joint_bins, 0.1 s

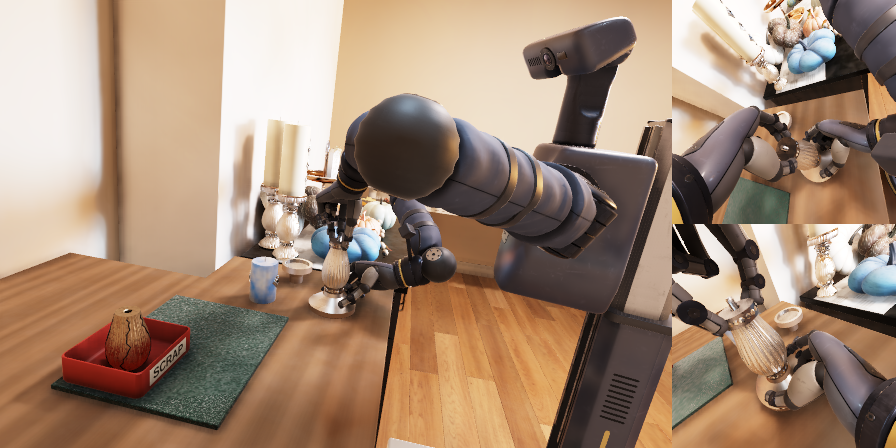R joints 83 -5 -119 116 -164 103 11, 428 124 28, 53 64 -56, 77 -63 0, 41, tips 18 8 125, 17 85 126, 6 44 67, -10 41 60, -22 40 54. L joints 116 59 -109 131 85 -51 29, 430 128 153, 0 0 -100, -68 73 0, 33, tips 15 -23 124, 24 -70 125, 6 -72 125, -10 -42 56, -22 -42 51. Torso joints 598. Camera 154 874 397, 35 -90 -26, -91 -39 11

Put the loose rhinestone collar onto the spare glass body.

128 128 128 128 128 128 128 69 128 128 128 128 128 128 128 128 128 128 128 128 128 128 128 128 128 128 128 128 128 128 86 127 131 128 128 126 128 128 126 128 128 129 128 128 128 128 128
